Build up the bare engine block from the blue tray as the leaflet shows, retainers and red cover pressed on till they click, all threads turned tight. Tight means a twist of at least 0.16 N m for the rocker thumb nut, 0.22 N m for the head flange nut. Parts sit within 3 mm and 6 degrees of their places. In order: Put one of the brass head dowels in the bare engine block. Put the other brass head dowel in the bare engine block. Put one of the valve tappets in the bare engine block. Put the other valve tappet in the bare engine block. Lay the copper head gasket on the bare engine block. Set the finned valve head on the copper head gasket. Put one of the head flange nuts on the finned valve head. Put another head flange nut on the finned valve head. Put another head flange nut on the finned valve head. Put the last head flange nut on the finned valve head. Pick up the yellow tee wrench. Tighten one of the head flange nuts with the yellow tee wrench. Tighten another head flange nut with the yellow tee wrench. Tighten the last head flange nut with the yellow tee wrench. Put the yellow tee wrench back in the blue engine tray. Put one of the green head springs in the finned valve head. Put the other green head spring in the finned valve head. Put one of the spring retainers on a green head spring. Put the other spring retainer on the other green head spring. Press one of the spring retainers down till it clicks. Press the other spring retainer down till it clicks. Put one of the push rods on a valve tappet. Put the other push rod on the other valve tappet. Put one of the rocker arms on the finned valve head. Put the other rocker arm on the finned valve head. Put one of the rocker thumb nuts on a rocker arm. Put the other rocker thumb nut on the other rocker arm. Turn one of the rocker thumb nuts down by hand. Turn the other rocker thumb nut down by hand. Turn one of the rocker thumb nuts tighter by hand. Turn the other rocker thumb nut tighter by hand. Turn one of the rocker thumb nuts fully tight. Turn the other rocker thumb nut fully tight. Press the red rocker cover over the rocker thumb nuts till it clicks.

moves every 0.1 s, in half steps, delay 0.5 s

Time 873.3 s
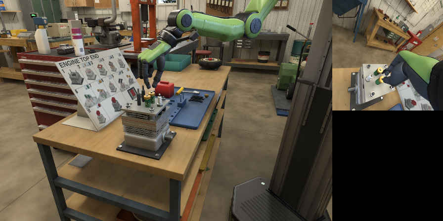C525 R489550412493600500414494449000t515537624i516557626m506543574r490540566e576508461

hold
hold
hold
hold
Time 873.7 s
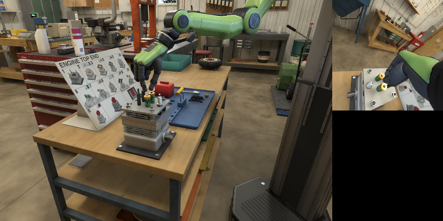C525 R486551405494600500417495445000t515536624i516557626m506543574r490540566e572503456

hold
R500510500
R500520500
R500520500
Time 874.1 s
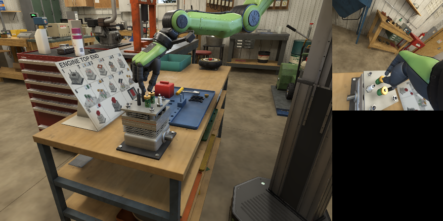C525 R485551405493600500417494445000t515536624i516557626m506543574r490540566e571502456

R500514500
hold
hold
hold
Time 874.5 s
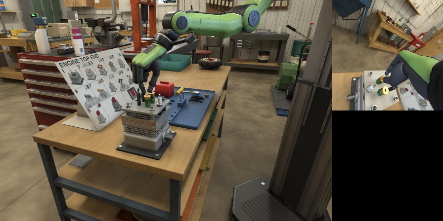C525 R485552404493600500417494445000t515536624i516557626m506543574r490540566e571502455

R500512500t500500501
R500518500i499500500
R501524502
R501528502
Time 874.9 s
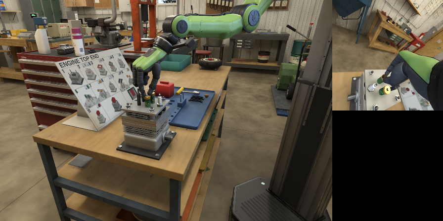C525 R485554404493600500417494445000t515537624i516557626m506543574r490540566e571502455

hold
Rt501500500
hold
hold
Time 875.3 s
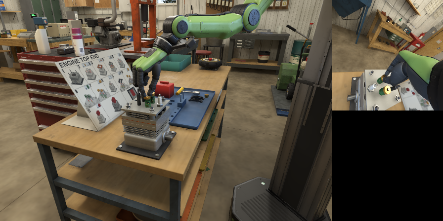C525 R485554404493600499417494445000t515537625i516557625m506543574r490540566e571502455

Rt501500500
hold
R493506498500500500500
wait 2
R500508500
Rt500504499
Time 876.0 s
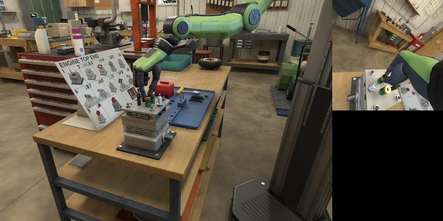C525 R485555404492600499417493445000t515537624i516557626m506543574r490540566e570501455

R500506500
R503496501501500497500
R504486501t500504499
R503484501
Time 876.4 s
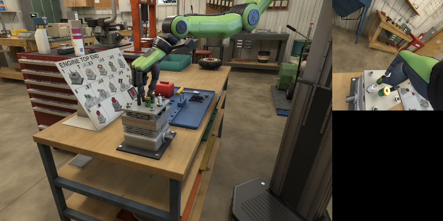C525 R485554404492600499417493445001t516534625i516557626m506543574r490540566e570501455

Rt499500500
Rt499498500
hold
hold
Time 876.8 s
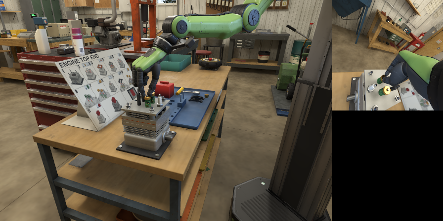C525 R485554405493600500417494445000t516536625i516557626m506543574r490540566e571502455

hold
R502498499505494503500t500494500i499506500
R503492503508488506500
R502484508508488506500
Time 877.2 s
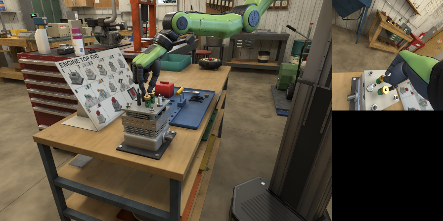C525 R486552405493600500417494445000t515538624i516557626m506543574r490540566e571502456

R502476514506494504500
R503466522503500501500
R504462526500504500500
R503474516
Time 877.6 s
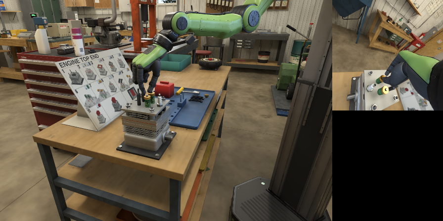C525 R485552405492600502419495442003t515534624i516560626m506544574r490540566e572503456

R502492506
hold
R498500501
hold
